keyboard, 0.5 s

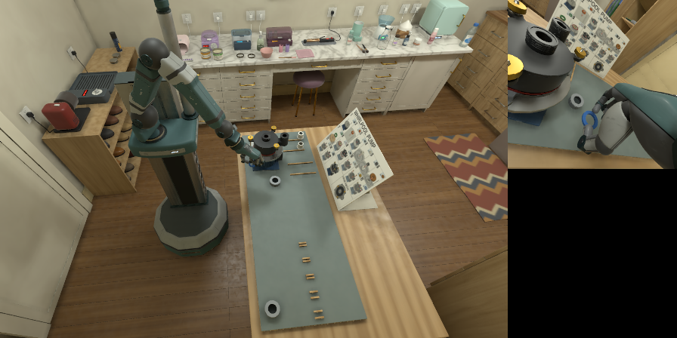R -11 900 745, 1 100 0, 95 -1 -30, 17, tips 17 24 107, 17 68 108, 6 45 63. Base. Camera 1921, 0 78 63, 100 0 0

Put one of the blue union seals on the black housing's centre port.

> d38 r67 w78 q9 x15
